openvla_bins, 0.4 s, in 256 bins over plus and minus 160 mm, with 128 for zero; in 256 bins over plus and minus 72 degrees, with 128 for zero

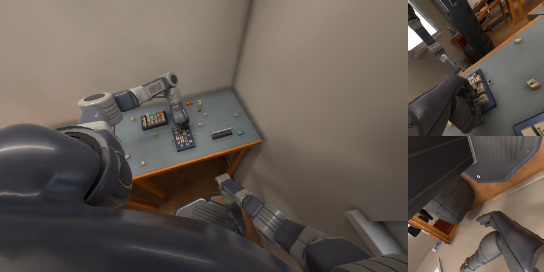R 166 445 645, 34 63 -70, 12 71 70, 96, tips 15 -12 123, 21 106 124, 4 106 125, -13 107 122, -28 104 102. L -128 -39 739, 2 57 82, -36 -76 54, 9, tips 18 -29 107, 18 -62 108, 7 -44 67, -10 -41 59, -22 -40 54. Base. Camera 1438, 0 -52 -86

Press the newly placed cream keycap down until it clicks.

128 128 128 128 128 128 255 128 128 128 128 128 128 128 128 128 128 128 128 128 128 128 128 124 123 132 126 129 22 128 126 127 128 128 127 128 128 132 128 128 130 128 128 130 128 128 128
